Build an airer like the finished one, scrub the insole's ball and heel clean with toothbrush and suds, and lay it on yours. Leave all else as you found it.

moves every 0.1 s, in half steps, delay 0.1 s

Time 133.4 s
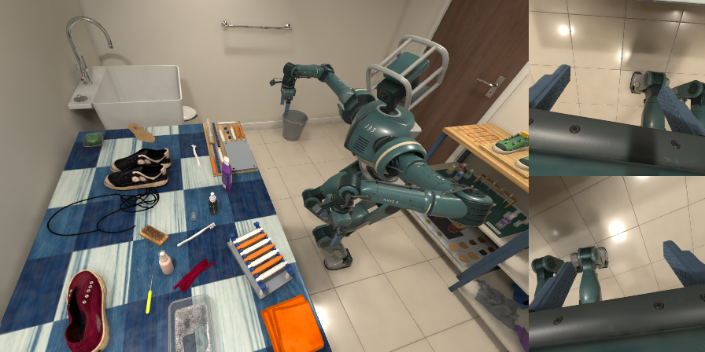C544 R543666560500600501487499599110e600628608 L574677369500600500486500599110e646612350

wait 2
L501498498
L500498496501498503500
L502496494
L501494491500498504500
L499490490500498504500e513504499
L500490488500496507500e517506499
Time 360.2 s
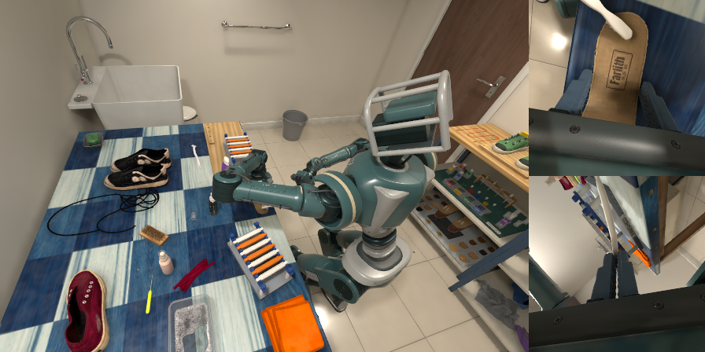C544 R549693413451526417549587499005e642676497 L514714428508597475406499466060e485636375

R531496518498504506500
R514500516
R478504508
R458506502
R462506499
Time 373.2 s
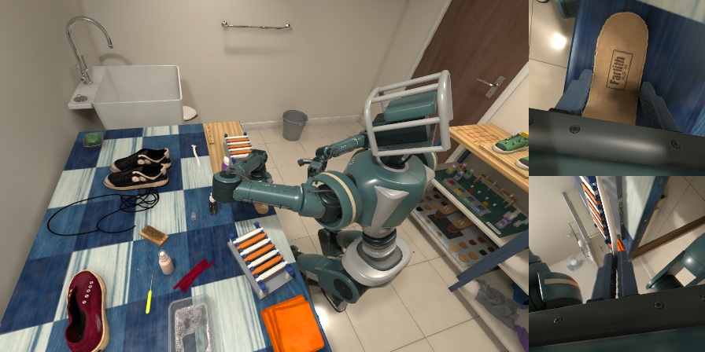C544 R560683417458538418521593531005e648664503 L514714428508597475406499466060e485636375

R518476516532478528500e502464511
R517478518533480526500
R516478520533480526500
R517478518533478526500
R517478518533478526500
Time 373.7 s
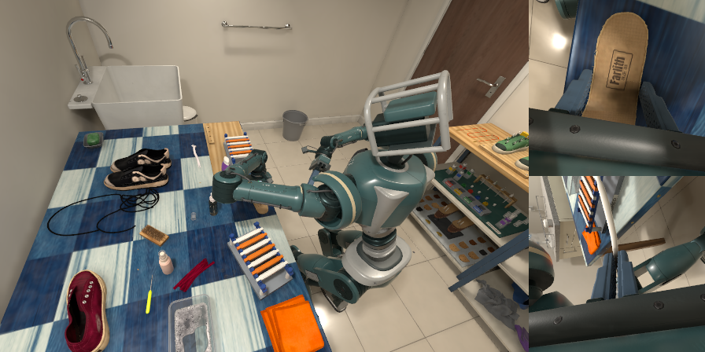C544 R565677422462552423491580559005e649655506 L514714428508597475406499466060e485636375

R515478517530480524500
R509486513519488515500
R502494504
hold
hold
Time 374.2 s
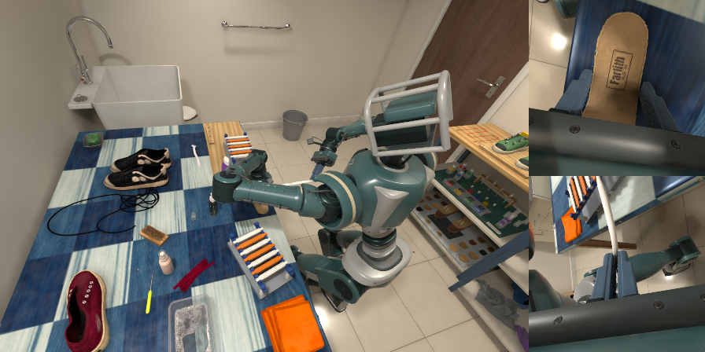C544 R568673426463561430470564571005e650649507 L514714428508597475406499466060e485636375

R513496525488506490500
R523496553476510478500
R529508573463516465500
R526522578457518456500e561530494
R522530581453520451500e550528492
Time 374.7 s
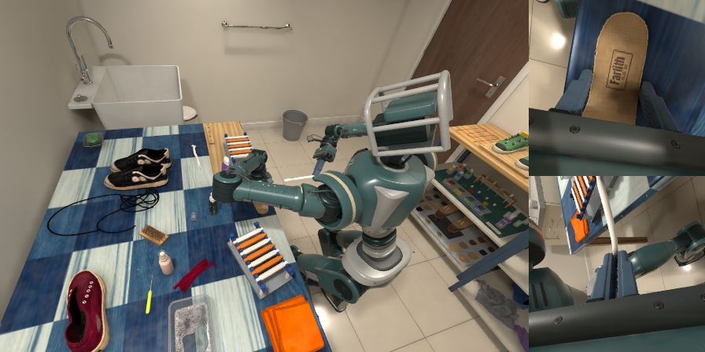C544 R572673434466555424485577562005e659653507 L514714428508597475406499466060e485636375

R516530582453520451500e534526491
R505530577452520452500e515528491
R492530571454520454500
R463532550459518460500
R433532530468514468500
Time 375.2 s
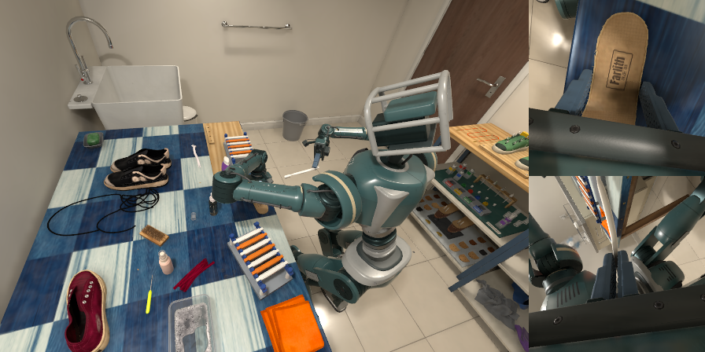C544 R574680455471533410531592523005e666661504 L514713428508597475406499466060e485636375

R411530509481508481500
R403528495
R398526484e398508484
R397524479
R399522480
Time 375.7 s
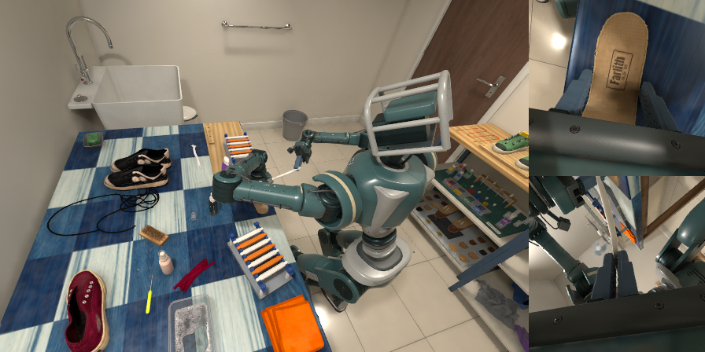C544 R553688457469523407547588506005e645667501 L514714428508597475406499466060e485636375

R409522479
R442514486
R477506495
R497500501
hold
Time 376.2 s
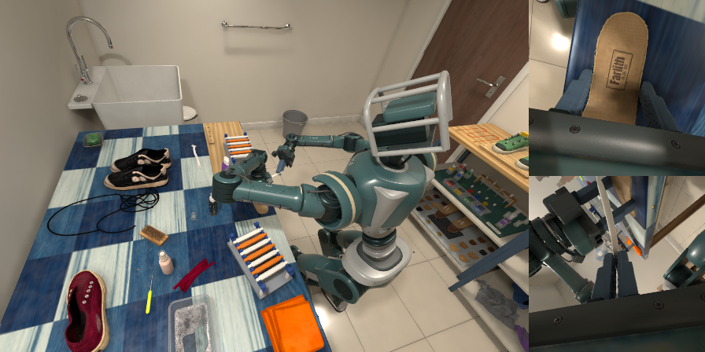C544 R535692453469523408546588507005e626668495 L514714428508597475406500466060e485636375

R500500500
R500504500
R500508500
R500510500
R500512500
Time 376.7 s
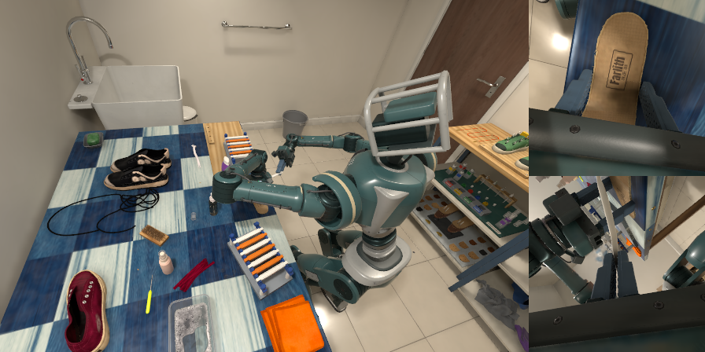C544 R535692453469523408546588507005e626669495 L514714428508597475406499466060e485636375

R500512500
R500510500
R500498500
R498496499
hold
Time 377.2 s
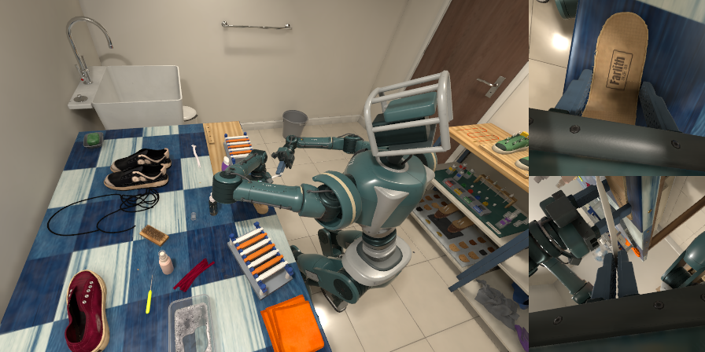C544 R535694454469523408546589507005e626670494 L514714428509596475406500466060e485636375

hold
hold
hold
R515498514501498498500
R524496525
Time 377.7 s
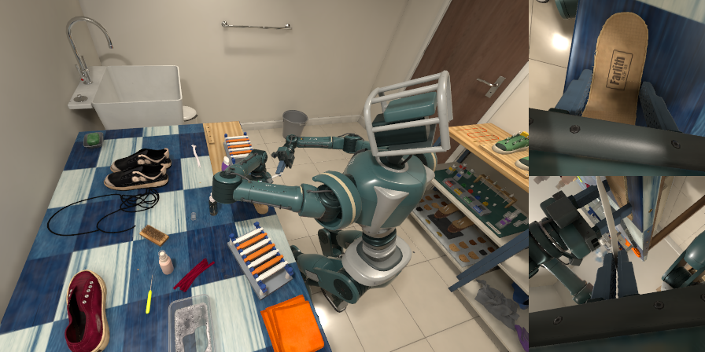C544 R535694454469523408546588507005e626669494 L514714428508597475406499466060e485636375

R504500519
R474504500
R456506491
R460506491
R491506499500500500500
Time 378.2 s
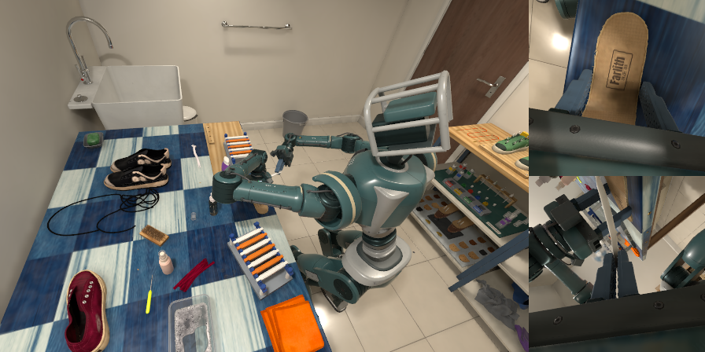C544 R533694456470524408547588508005e623668493 L514714428508597475406499466060e485636375

R524506504
R544504509
R541500507
R511498502
R478498493
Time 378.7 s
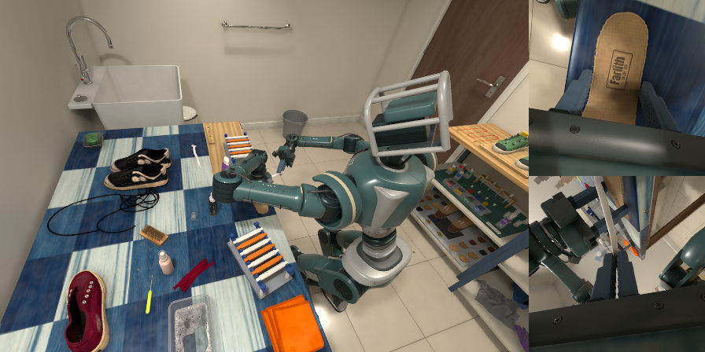C544 R537695457469523408546589507005e627670495 L514714428509596475406500466060e485636375

R457500489
R458502492
R489504498
R523506505
R542504508e548500526
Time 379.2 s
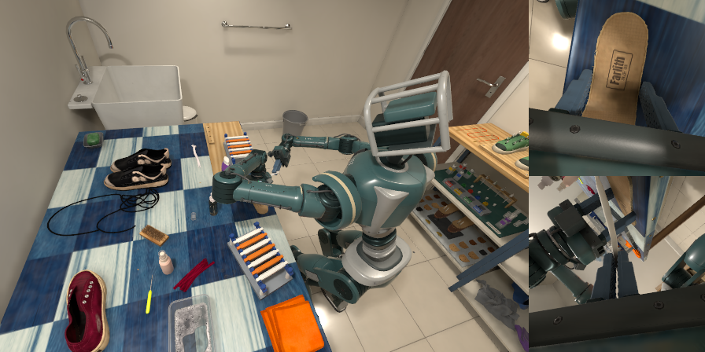C544 R531694455470524408546588508005e620669491 L514714428509597475406500466060e485636375

R541498507
R510496499
R477496492
R455500488
R460502491
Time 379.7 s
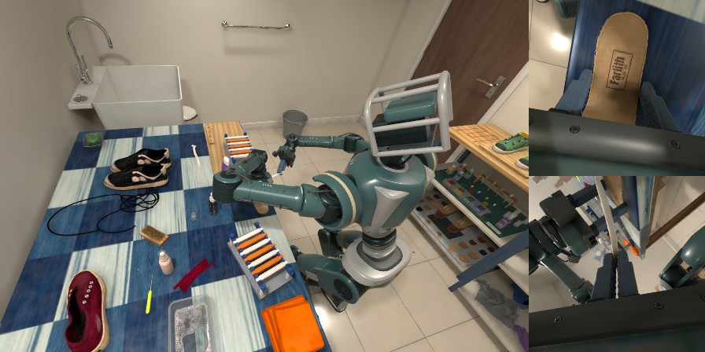C544 R535694456470524408546588508005e626669494 L514714428508597475406499466060e485636375

R489504498
R523506505
R542504508
R541498507
R512496500
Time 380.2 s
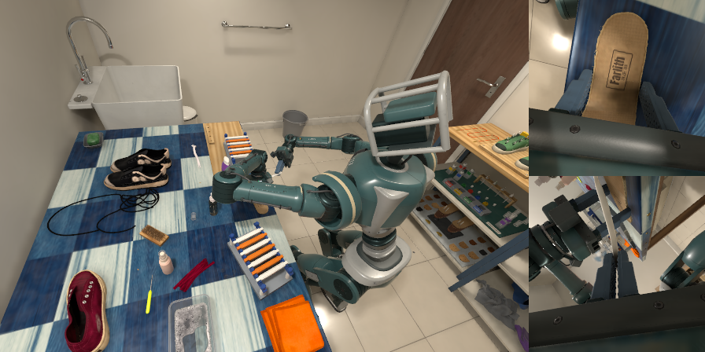C544 R535695456469523408546589507005e626670494 L514714428509596475406500466060e485636375

R477498495
R456500491
R459502490
R489504498
R521506504
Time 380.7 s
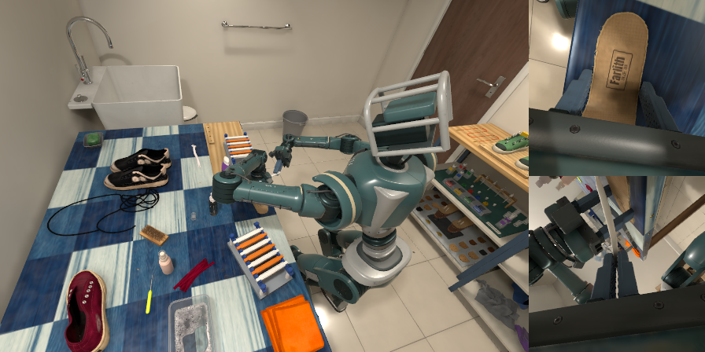C544 R531694455470524407546588508005e621669491 L514714428509597475406500466060e485636375

R542504508
R541498507e544496524
R512496500
R477498495
R456500491
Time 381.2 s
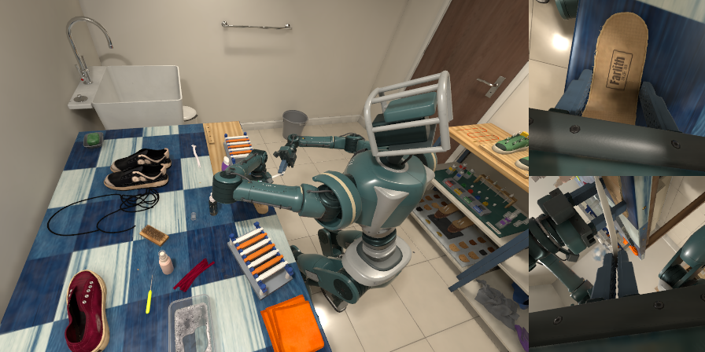C544 R537694456470524408546588507005e628669495 L514714428508596475406499466060e485636375

R458502492
R489504498
R524506504
R544504509
R541498507
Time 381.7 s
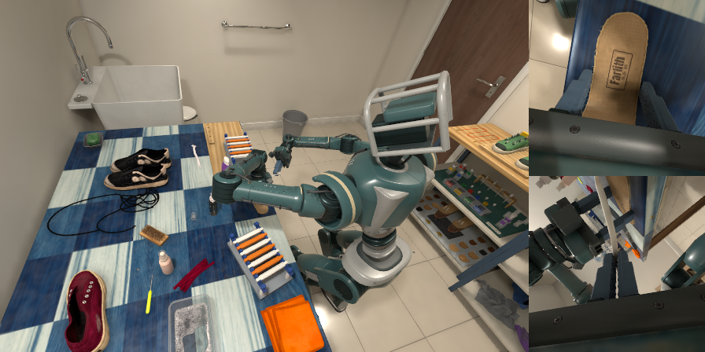C544 R533695455470524408546589508005e623669493 L514714428509597475406500466060e485636375

R509496501
R475498494
R457500489
R459502490
R489504498
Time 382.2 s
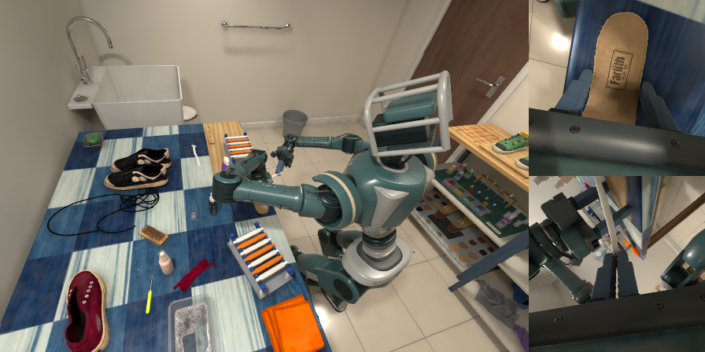C544 R533694455470524407546588508005e623669493 L514714428509597475406500466060e485636375

R523506505
R544504509
R541498507e543496523
R509496501e509490508
R477498495
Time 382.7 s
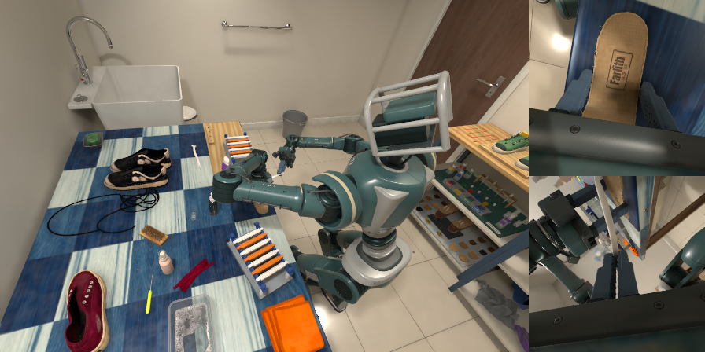C544 R537694455469523408546589507005e628670495 L514714428509596475406500466060e485636375

R457500489
R460502491
R498504499
R533506507
R536506507
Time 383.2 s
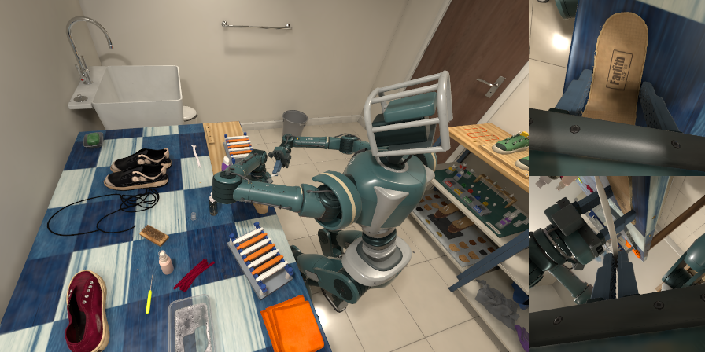C544 R532694454470524408546588508005e622669492 L514714428509597475406500466060e485636375

R517502504
hold
hold
hold
R511500502
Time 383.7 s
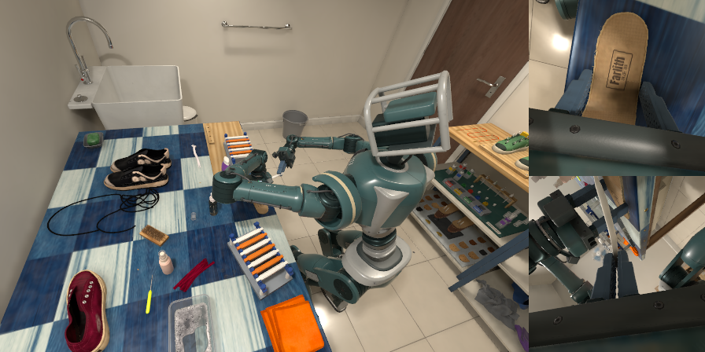C544 R536695455470523408546589507005e627670494 L514714428508596475406500466060e485636375

R518498502
R500498500
R473498494
R456500491
R459502490
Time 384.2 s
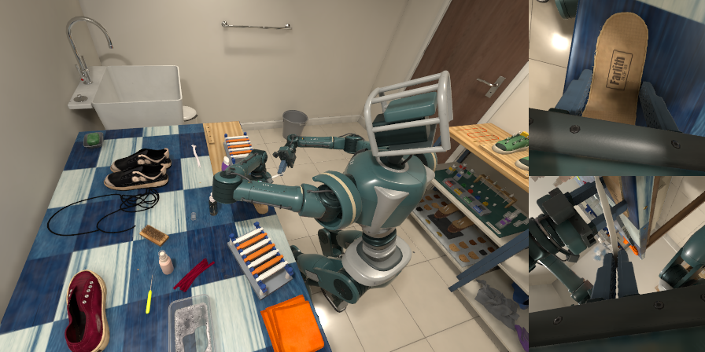C544 R536694455470523407546588508005e626670494 L514714428508597475406499465060e485636375

R489504498
R523506505
R542504508
R541498507e543496523
R510496499e509490508
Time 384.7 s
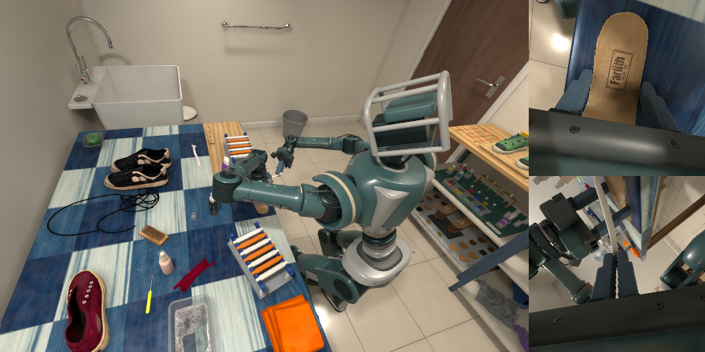C544 R536695455470523408546589507005e626670494 L514714428509596475406500466060e485636375

R477498495
R456500491
R458502492
R489504498
R524506504
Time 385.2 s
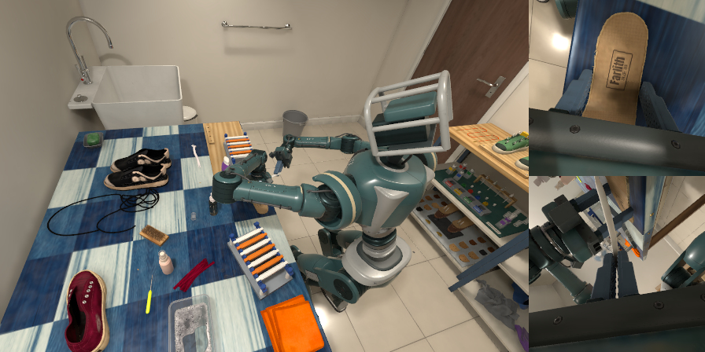C544 R531694454470524407546588508005e621669492 L514714428509597475406499466060e485636375

R542504508
R541498507
R511496502
R477498495
R456500491
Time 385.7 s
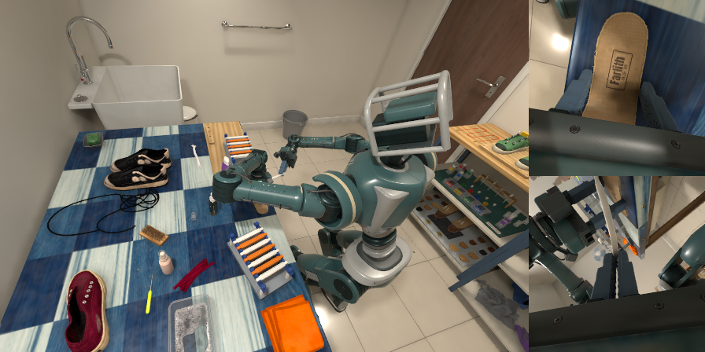C544 R538694455470524408546588507005e629670495 L514714428508596475406499466060e485636375

R459502490
R489506498
R524506504
R542504508
R541498507
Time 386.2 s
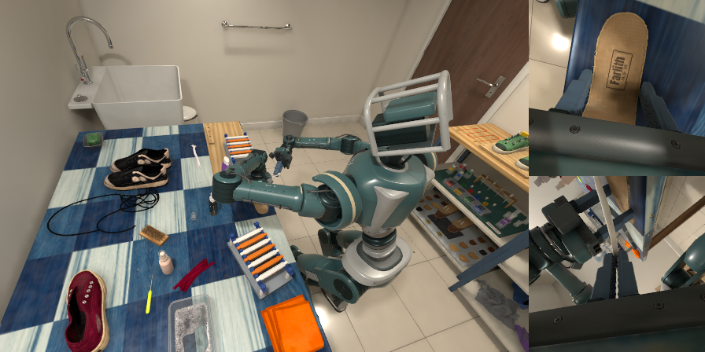C544 R533695454470523408546589508005e624670493 L514714428508597475406500466060e485636375

R509496501
R477496495
R456500491e454488482
R459504490e457490482
R489506498
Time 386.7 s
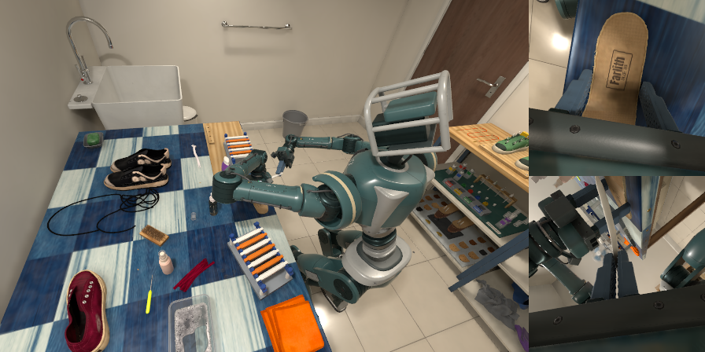C544 R534694453470523407546588508005e624669493 L514714428508597475406499466060e485636375

R523506505
R542504508
R542498505
R512496500
R478496493
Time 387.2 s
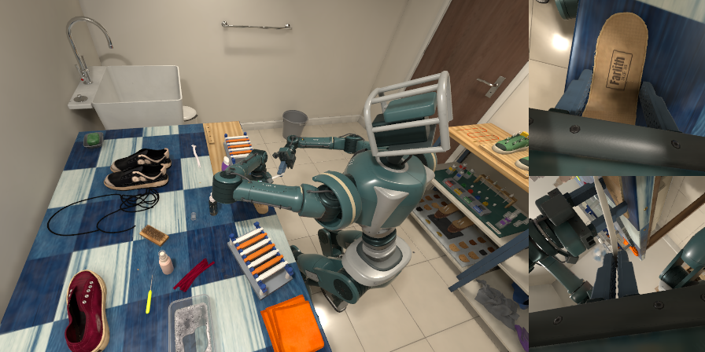C544 R538695454469523408546589507005e629670495 L514714428508596475406500466060e485636375

R456500491
R457504489
R488506497
R521506504
R544502509
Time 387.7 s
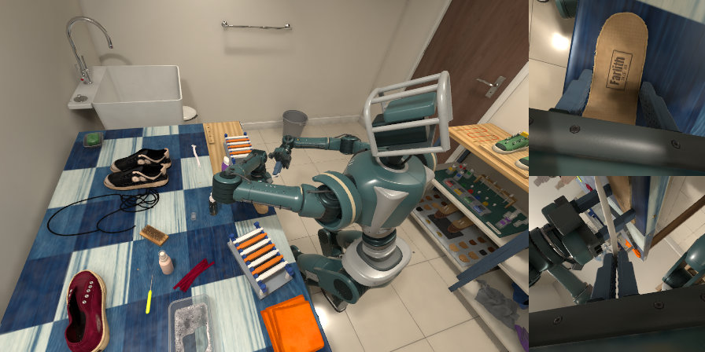C544 R531694452470523407546589508005e622670492 L514714428509597475406499466060e485636375

R542498508
R512496500
R475498494
R456500491
R459502490
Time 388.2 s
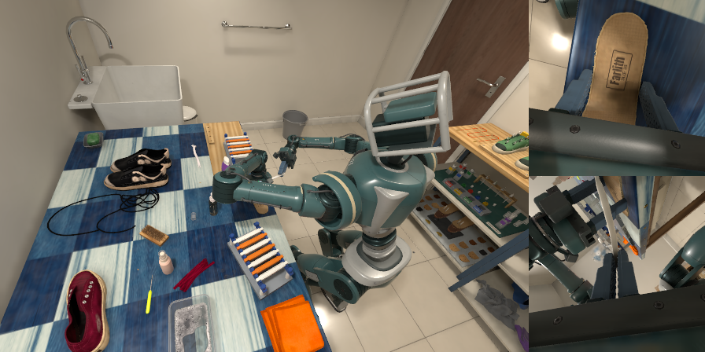C544 R536694453470524408546588508005e627670494 L514714428508597475406499466060e485636375

R489506498e491494496
R521506504
R542504508
R542498505
R512496500
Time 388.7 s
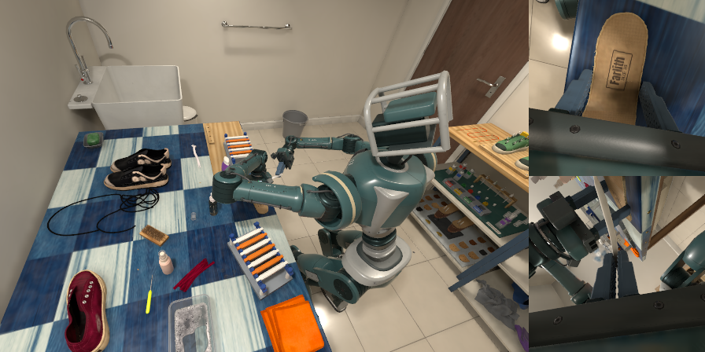C544 R536695453470523408546589507005e627670494 L514714428508596475406499466060e485636375

R478496493
R457500489
R459504490
R496506500
R533506507
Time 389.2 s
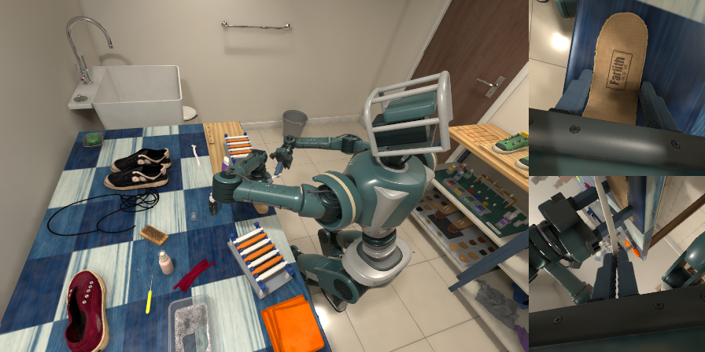C544 R532694452470524407546588508005e623670492 L514714428508597475406499466060e485636375

R538504508
R518502505
hold
hold
R532486506
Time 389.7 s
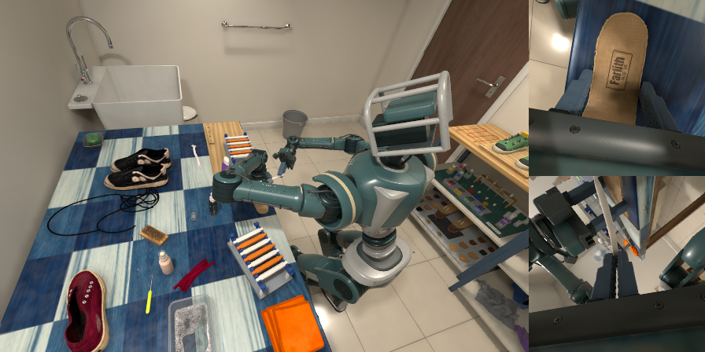C544 R537695453470523408545589507005e628671495 L514714428508596475406500466060e485636375

R559468512502502497500e567480536
R560448522507512497500e586464544
R540438526511522498500e584454540
R516426534518532498500
R499418538522540495500
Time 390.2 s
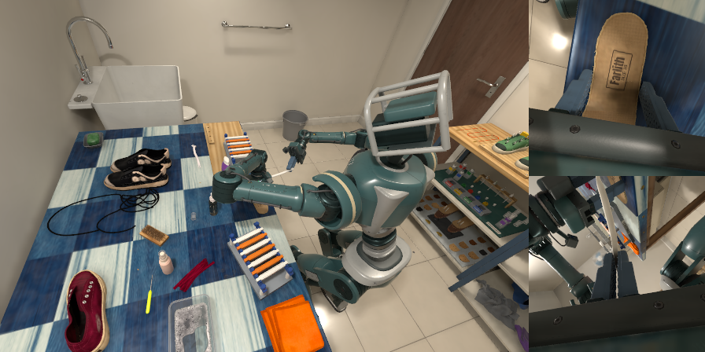C544 R547686457463528412548587508005e644664502 L514713428508597475406499466060e485636375

R489410538524546496500
R488410540524548496500
R490408541524546496500e542388513
R492414538522542495500e534384503
R496444524514528497500e518422498
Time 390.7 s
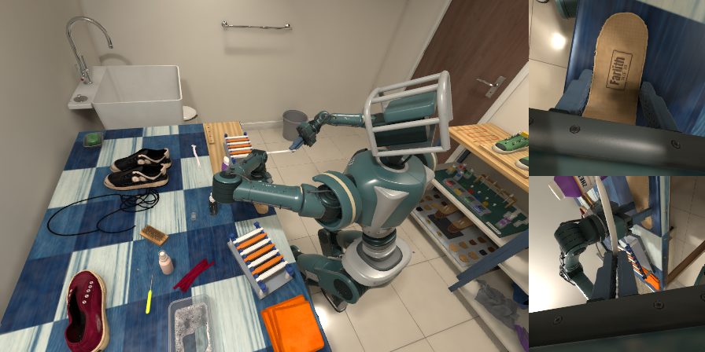C544 R546664467434547441554584506005e658641508 L514713428508596475406499466060e485636375

R498480511e507468497
Re498494499
hold
R503502502497502498500
R516504522484518485500
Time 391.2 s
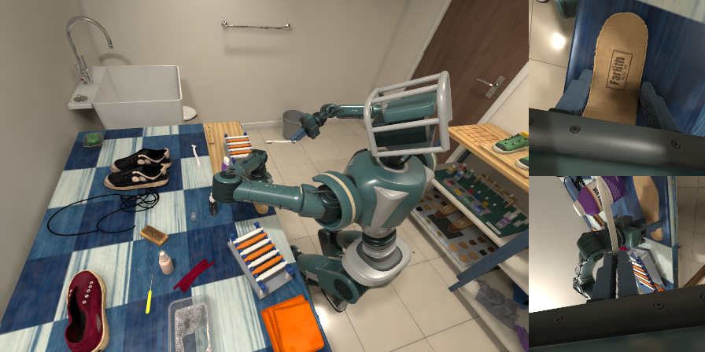C544 R545657470428551452556583504005e660631508 L514713428508597475406499466060e485636375

R528504544467532469500 L500496500
R538502555460540462500 L500474500
R540506557458542461500 L500450500
R540504557460544462500 L500436500
R540504557459542464500 L500434500
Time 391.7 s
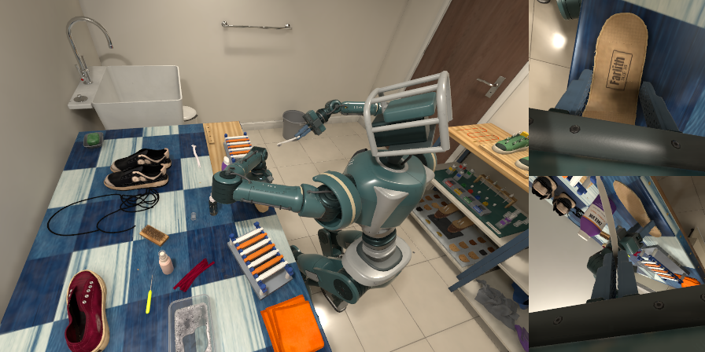C544 R553658480430557457570563467005e667627507 L514708428508597475406500466060e485635374

R541504555459542464500 L499436502
R544504554459544464500e528476490 L500436504e503472499
R543502551458546466500e528474490 L499432509500504500500e505468503
R544502550457546467500 L499426513500510500500
R546504551458546468500 L497422519500512500500
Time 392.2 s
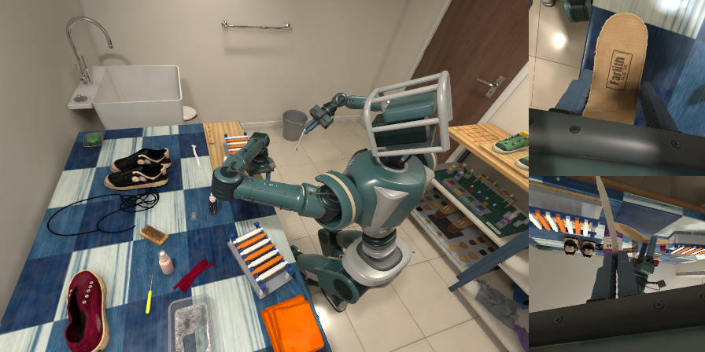C544 R563659495433564462562520424005e675621504 L514691430508597475406500467060e485628372

R547502549460546467500 L496422521498512499500
R547502549460546467500 L496424521500512500500
R545500545460544470500 L497430519500512500500e509470520
R529500528474528481500 L499454513e507476514
hold
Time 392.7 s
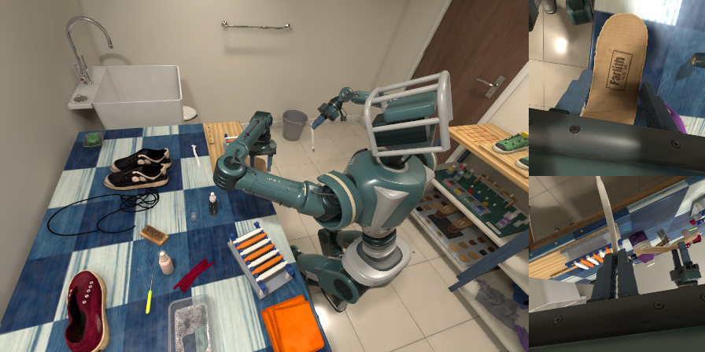C544 R575659508437569464524474407005e681618502 L513671435506597475403500477060e487621377

hold
R498500499
hold
R500500500500500500500 B501500500
B507499500
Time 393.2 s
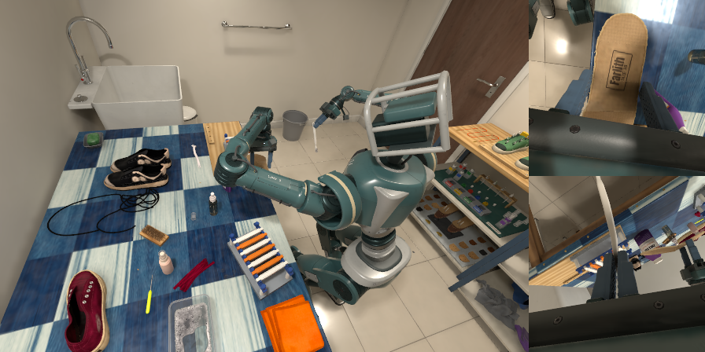C544 R577659509438570464519470407005e682618501 L513669435506597474402500478060e487620378

B518497500
R499502502 B531494500
B544491499
B554490499
B560489499
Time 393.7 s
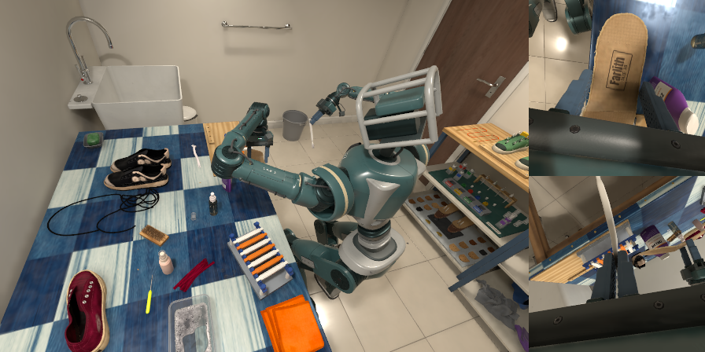C544 R573659519438570465519470407005e677618512 L508669446505597475402500478060e483620389

L499500502 B564488500
B565488500
B562488499
B557489499
B549491499
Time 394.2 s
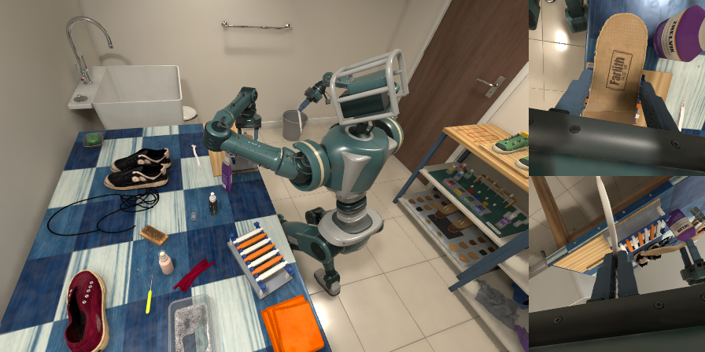C544 R560659551438570465519470407005e665618543 L496669478506597474402500478060e470620420

B539493500
B526495500
B513497500
hold
hold
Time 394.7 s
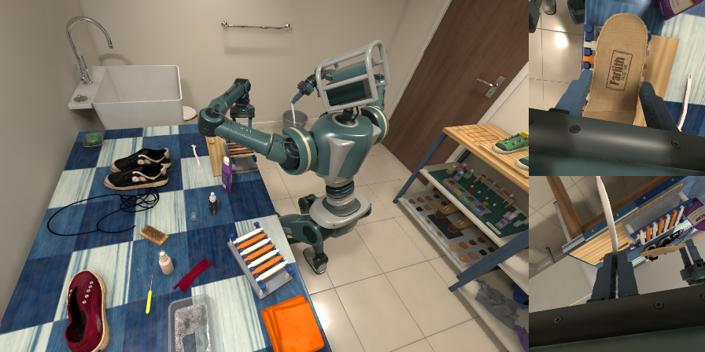C544 R553659568438570464519469407005e658618560 L489669495506596474402500478060e464620437

hold
hold
hold
hold
L499526494
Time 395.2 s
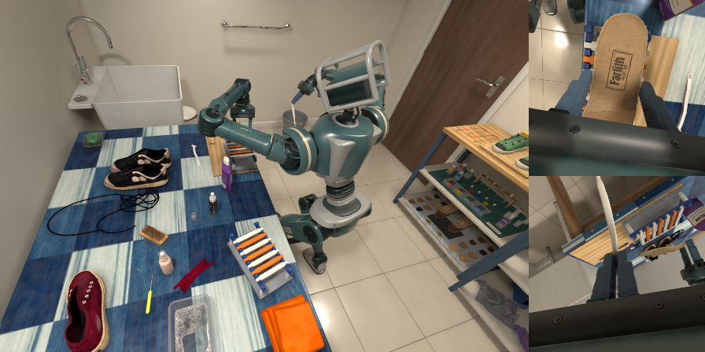C544 R554659567438570465519470407005e659618560 L489669494505597475402500478060e464620437

L499550490
L498560492
L499552497
L500550500
L500548500
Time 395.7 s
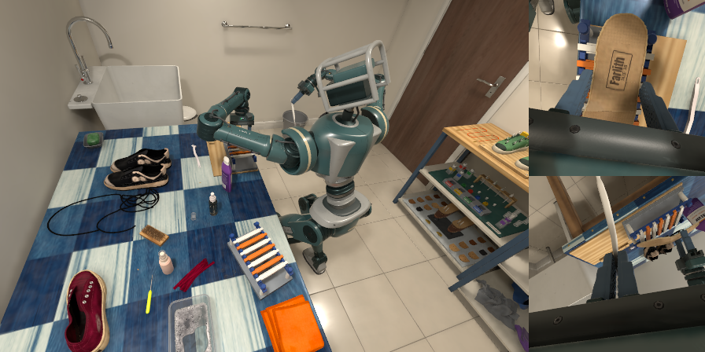C544 R554659568438570465519470407005e659618560 L489680493505597474402500479060e462624436

L500548500e497514501
L500544500e499508502
L500528500
L500510500
hold
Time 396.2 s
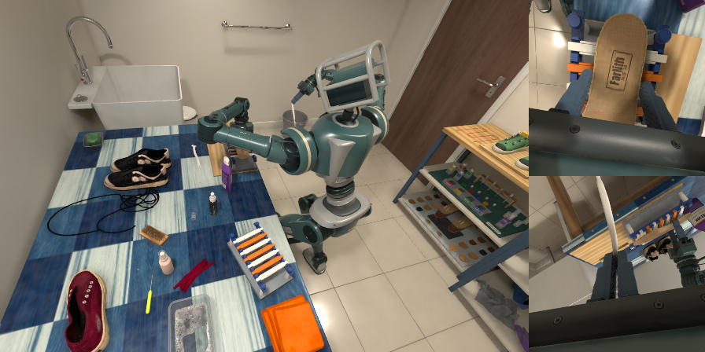C544 R554659568438570465519470407005e659618560 L489691493505597474402500478060e462628436

hold
L500500500
L500504500
L500508500
L500510500
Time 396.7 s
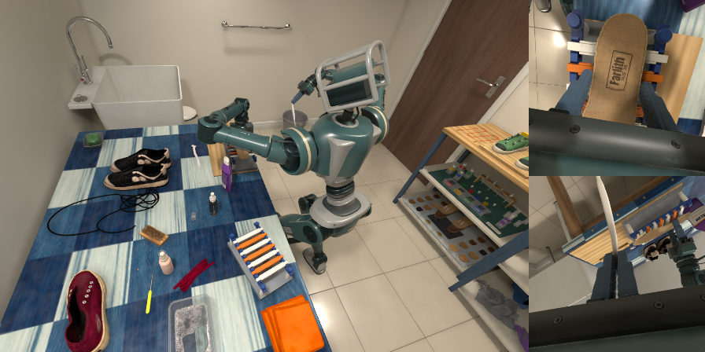C544 R554659568438570465519470407005e659618560 L489691493505597475402500478060e462628436

L500508500
L500508500
L500510500
L500510500
L500498500
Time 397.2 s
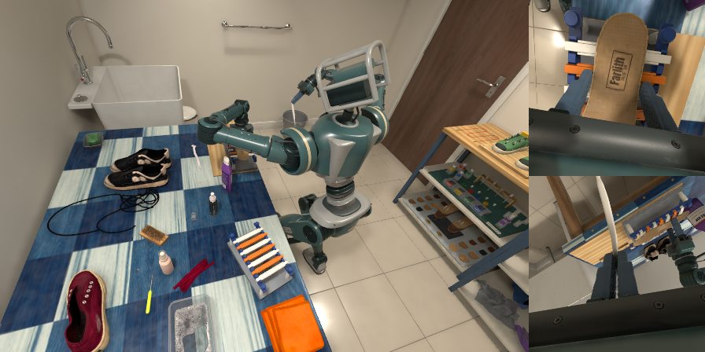C544 R554659568438570465519470407005e659618560 L489693493505597475402499478060e462629437

hold
hold
hold
L500500500
hold
